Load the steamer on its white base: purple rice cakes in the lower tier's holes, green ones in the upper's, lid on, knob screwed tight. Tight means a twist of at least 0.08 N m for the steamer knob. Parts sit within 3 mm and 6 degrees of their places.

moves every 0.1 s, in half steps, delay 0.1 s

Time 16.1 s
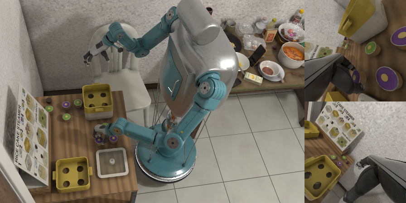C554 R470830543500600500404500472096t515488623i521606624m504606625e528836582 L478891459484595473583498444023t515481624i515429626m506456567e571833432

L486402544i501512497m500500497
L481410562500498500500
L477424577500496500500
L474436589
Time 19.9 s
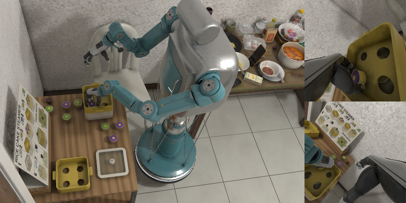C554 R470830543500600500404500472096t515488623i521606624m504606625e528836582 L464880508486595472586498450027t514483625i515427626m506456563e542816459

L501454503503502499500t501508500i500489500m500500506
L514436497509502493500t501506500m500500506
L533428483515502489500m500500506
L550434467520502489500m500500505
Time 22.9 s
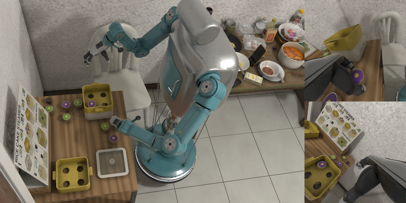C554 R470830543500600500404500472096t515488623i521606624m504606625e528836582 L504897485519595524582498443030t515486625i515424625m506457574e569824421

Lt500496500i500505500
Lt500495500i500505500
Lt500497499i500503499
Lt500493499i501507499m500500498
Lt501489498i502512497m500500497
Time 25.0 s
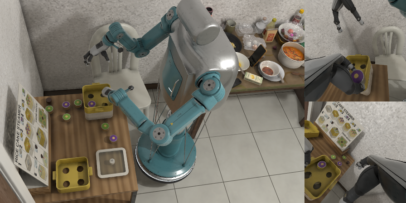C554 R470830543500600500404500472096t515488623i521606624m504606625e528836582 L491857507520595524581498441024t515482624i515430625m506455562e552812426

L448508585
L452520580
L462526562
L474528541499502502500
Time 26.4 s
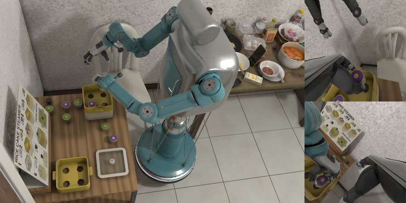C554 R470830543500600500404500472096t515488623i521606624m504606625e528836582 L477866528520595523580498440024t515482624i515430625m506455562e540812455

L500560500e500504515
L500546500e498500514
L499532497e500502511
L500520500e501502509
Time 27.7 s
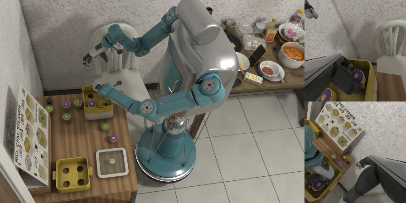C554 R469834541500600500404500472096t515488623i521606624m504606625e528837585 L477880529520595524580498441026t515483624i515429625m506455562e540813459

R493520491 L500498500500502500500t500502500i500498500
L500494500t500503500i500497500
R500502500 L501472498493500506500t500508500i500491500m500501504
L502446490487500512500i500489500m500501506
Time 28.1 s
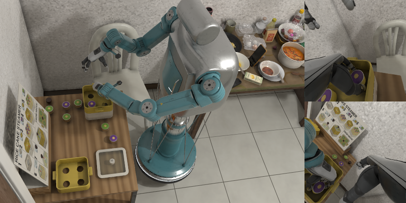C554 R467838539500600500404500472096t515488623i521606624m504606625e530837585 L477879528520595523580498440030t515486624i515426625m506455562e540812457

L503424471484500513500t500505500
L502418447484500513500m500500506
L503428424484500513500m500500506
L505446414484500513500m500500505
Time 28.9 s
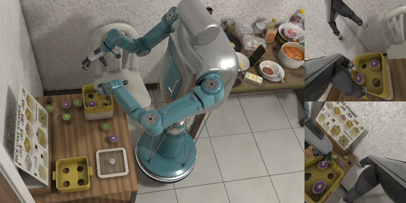C554 R468838539500600500404500472096t515488623i521606624m504606625e530837585 L478857505501600502580500440041t515492624i515416625m506457574e541800433

hold
hold
hold
B500501494
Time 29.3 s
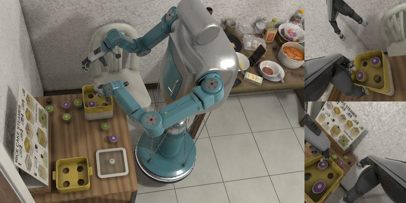C554 R468838539500600500404500472096t515488623i521606624m504606625e530837585 L478856503500600500580500440040t515491624i515416625m506457574e541798431

B501503484
B502506472
B503509461
B504510452
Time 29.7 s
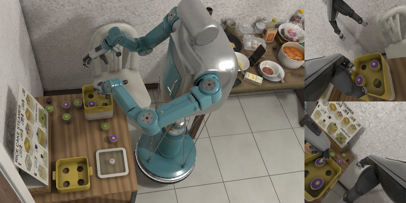C554 R469838547500600500402500479096t515488623i521606624m504606625e535837587 L477856511500600500575500434040t515491624i515416625m506457574e534798434

B505512444
B505513436
B506514430
B506515427
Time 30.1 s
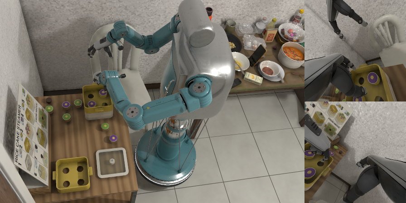C554 R474838563500600500400500496096t515488623i521606624m504606625e543837591 L475857525500600500563500423040t515491624i515416625m506457574e521798439

B506516425
B506516424
B507516425
B506515428
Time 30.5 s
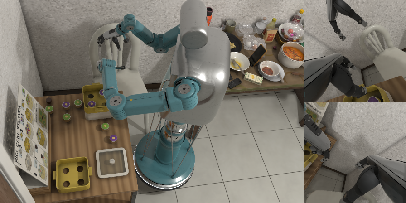C554 R485838583500600500402500519096t515488623i521606624m504606625e559837594 L478856546500600500544500410040t515491624i515416625m506457574e502798451

B506514433
B505512440
L500500500 B504511448
B503509456
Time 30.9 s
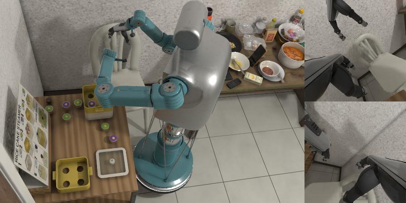C554 R498838598500600500408500538096t515488623i521606624m504606625e573837594 L483856563500600500525500403040t515491624i515416625m506457574e488798466

B503507466
B502505477
B501502489
hold
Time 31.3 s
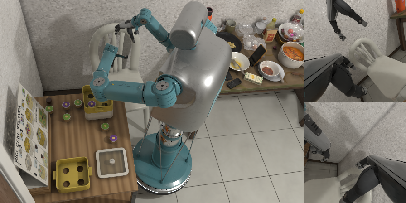C554 R504838604500600500412500547096t515488623i521606624m504606625e581837593 L487857571500600500515500401040t515491624i515416625m506457574e481798475

hold
hold
hold
R500502500
R500506500 L500498500
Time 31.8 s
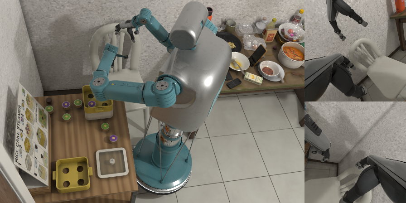C554 R504838604500600500412500547096t515488623i521606624m504606625e581837593 L487857571500600500516500401040t515491624i515416625m506457574e482799475

R500512500e498514501 Le496506500
R500518500e496522500 Le491512499
R500524500e496528500 Le491514499
R498528501e496530502 Le489514500
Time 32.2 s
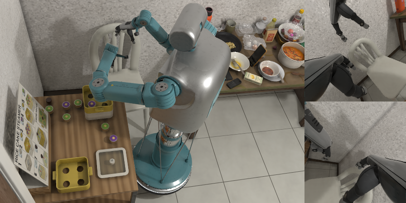C554 R505841604500600500412500547096t515488623i521606624m504606625e580840593 L487857571500600500516500401040t515491624i515416625m506457574e481800475

R500534500e496534502 Le489516500
R500536500e496538502 L500498500e487520501
R500538500e496542502 Le487520501
R500540500e496544502 Le486522502
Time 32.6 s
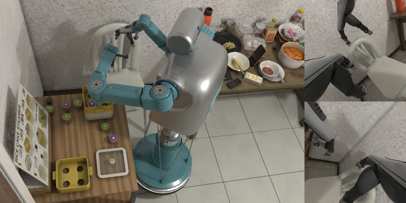C554 R504850604500600500412500547096t515488623i521606624m504606625e580850593 L487856571500600500516500401040t515491624i515416625m506457574e478805475

R500542500e496544502 Le486522502
R500544500e496546502 Le486522503
R500544500e496546502 Le486522503
R500542500e494546502 Le486522503
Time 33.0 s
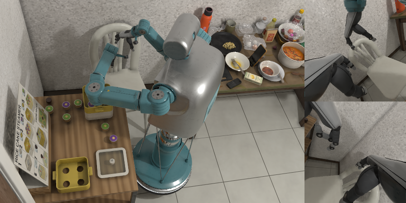C554 R504860604500600500412500547096t515488623i521606624m504606625e579860593 L487856571500600500516500401040t515491624i515416625m506457574e475810475

R500538500e493544503 Le487522505
R500536500e493542503 L500500500e487522505
R500532500e494538502 Le489518505
R500528500e496532502 Le491516504
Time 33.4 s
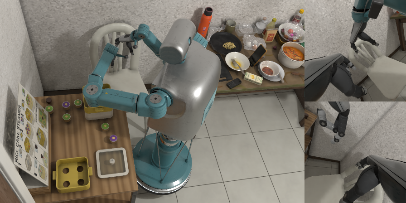C554 R504867604500600500412500547096t515488623i521606624m504606625e578867593 L487856571500600500516500401040t515491624i515416625m506457574e472813476

R500524500e496526502 L500500500e493514503
R500520500e497520499 L500502500e494510502
R500512500e497514499 Le496508502
R502506499e500508500 L500502500
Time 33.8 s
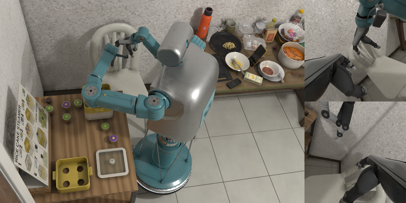C554 R504871604500600500412500547096t515488623i521606624m504606625e578873594 L487856571500600500516500401040t515491624i515416625m506457574e471816477

hold
hold
hold
L481502484500504504500
L461502464499506507500
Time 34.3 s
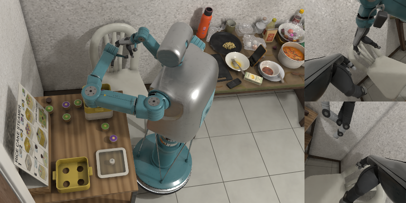C554 R505871604500600500412500547096t515488623i521606624m504606625e578874594 L487856571500600500516500401040t515491624i515416625m506457574e470817477

L441502446497506510500
L430504436497508510500
L424506430499508509500
L420508427499506509500e497496424
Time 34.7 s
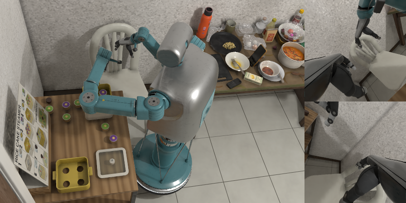C554 R505872604500600500412500547096t515488623i521606624m504606625e578874594 L473857558493600499510500400040t515491624i515416625m506457574e468817461

L419512427497506510500e501496428
L420516427497508510500e505500433
L421520429499508509500e508504436
L421524429499506509500
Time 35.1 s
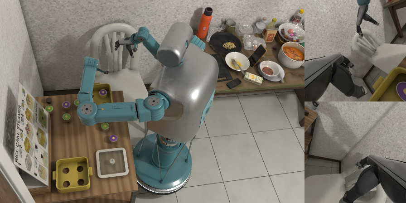C554 R505872604500600500412500547096t515488623i521606624m504606625e578874594 L456860542486599499504500400040t515491624i515416625m506457574e469817446

L424528430497506510500
L424534431497506510500
L427544433499508509500
L430554436499508509500
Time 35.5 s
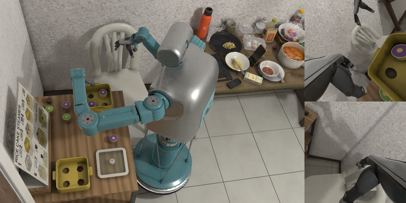C554 R505872604500600500412500547096t515488623i521606624m504606625e578874594 L439866527479598499500499400040t515491624i515416625m506457574e472819436

L441566444500506511500
L451576455500506511500
L469572472499506509500e507522495
L486558486499506509500
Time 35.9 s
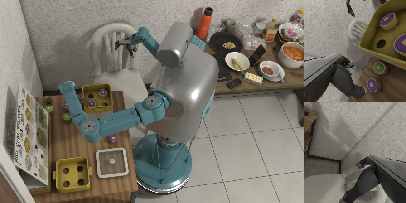C554 R505872604500600500412500547096t515488623i521606624m504606625e578874594 L427881516473596500495499400040t515491624i515416625m506457574e474825433

L496534495
L499518498499502503500
hold
hold
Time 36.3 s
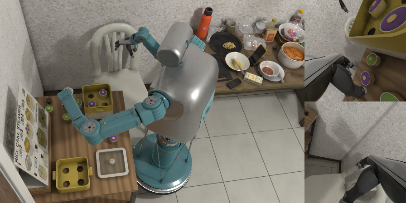C554 R505872604500600500412500547096t515488623i521606624m504606625e578874594 L426887515469595501492498400040t515491624i515416625m506457574e475827433

hold
hold
hold
L500522500t500496500i500505500
L502542499
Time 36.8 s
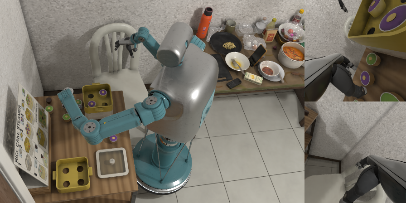C554 R505872604500600500412500547096t515488623i521606624m504606625e578874594 L426888515469595501492498400040t515491624i515416625m506457574e475827433

L502546499t500496500i500505500
L500534500t500496500i500505500
L500522500i500505500
L500512500t500497500i500505500
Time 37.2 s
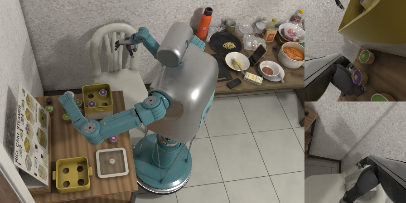C554 R505872604500600500412500547096t515488623i521606624m504606625e578874594 L426897515469595501492498400031t515486624i515423625m506457574e475831435

L500506500t500496500i500505500
Lt500496500i500505500
Lt500496500i500505500
Lt500499500i499500500
Lt500496499i500504499m500500499
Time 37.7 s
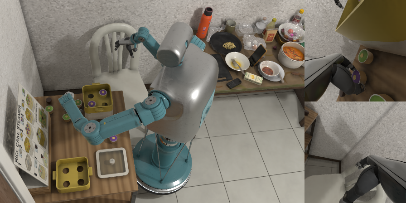C554 R505872604500600500412500547096t515488623i521606624m504606625e578874594 L426897515469595501492498400025t515483624i515428625m506457574e475831435

Lt500491499i501508499m500500497
Lt501488498i502512497
Li502511498m500500497
Lt501488498i502513497m500500497
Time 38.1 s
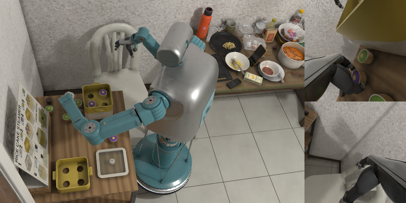C554 R505872604500600500412500547096t515488623i521606624m504606625e578874594 L426897515469595500492498400023t515481624i515429625m506457572e475831435

Li501512498m500500497
L500496500m500500497
L500476500m500500497
L500452500501504502500
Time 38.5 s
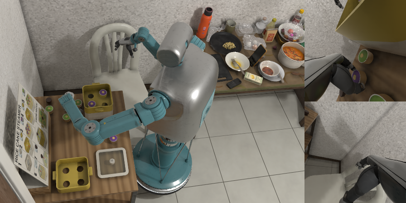C554 R505872604500600500412500547096t515488623i521606624m504606625e578874594 L426897515469595500492498400023t515481624i515429625m506456568e475831434

L505428502500510500500m500500497
L510414503500516500500
L517406504500520500500e495458487
L529408508500520500500m500499498
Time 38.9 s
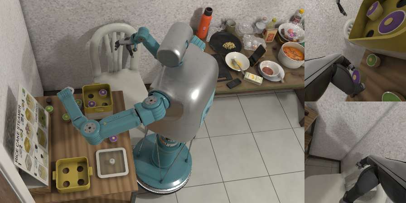C554 R505872604500600500412500547096t515488623i521606624m504606625e578874594 L427881515469595503484498401023t515481624i515429625m506456565e474824431

L544414512499520498500
L559424517499520498500
L573438520500520500500
L584458522500520500500
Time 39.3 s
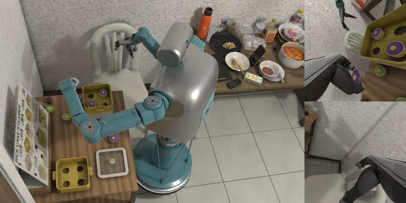C554 R505872604500600500412500547096t515488623i521606624m504606625e578874594 L438863519470595508469498405024t515481624i515429625m506455563e474818429

L588480525501520497500
L586498525501520497500
L568514520499518498500e498502505
L547522513499516498500
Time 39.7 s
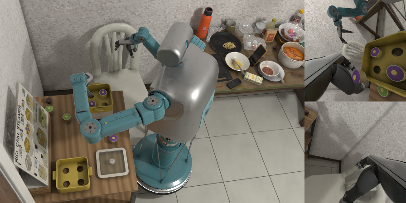C554 R505872604500600500412500547096t515488623i521606624m504606625e578874594 L454859523471595512457498410024t515481624i515429625m506455563e474817429

L523516508500512500500
L510508503
hold
hold
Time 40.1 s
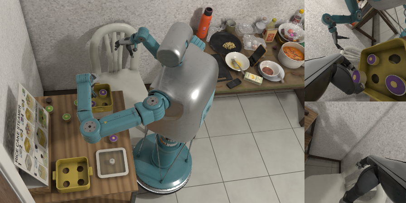C554 R505872604500600500412500547096t515488623i521606624m504606625e578874594 L461863525472595514450498414024t515481624i515429625m506455563e474818430

L500500500
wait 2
L500524500
L499550498
L499562498
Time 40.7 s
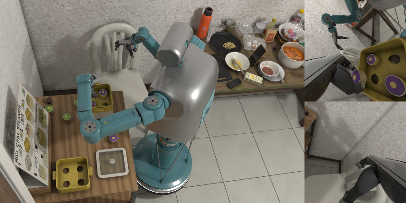C554 R505872604500600500412500547096t515488623i521606624m504606625e578874594 L461866525472595514450498414024t515481624i515429625m506455563e474820430

L500558500
L500546500
L500532500
L500520500
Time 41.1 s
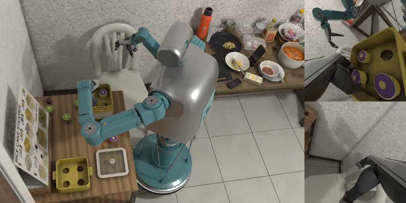C554 R505872604500600500412500547096t515488623i521606624m504606625e578874594 L461877525472595514450498414024t515481624i515429625m506455563e475825430

L500514500
L500508500
hold
hold
